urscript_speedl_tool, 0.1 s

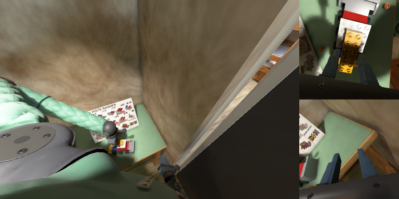R 97 840 219, -18 39 90, 89 45 -1, 35. L -252 771 308, 0 100 0, 5 0 -100, 35. Base. Head 25 45. Camera 915, 0 71 70, 100 0 0

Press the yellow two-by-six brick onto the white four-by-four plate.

speedl(in_tool([0.000, 0.000, 0.000, 0.00, 0.00, 0.00]), a=5) # right
rq_move(175) # right
speedl(in_tool([0.000, 0.000, 0.000, 0.00, 0.00, 0.00]), a=5) # left
rq_move(223) # left
set_base([0.000, 0.000, 0.00])
set_head([0.00, 0.00])
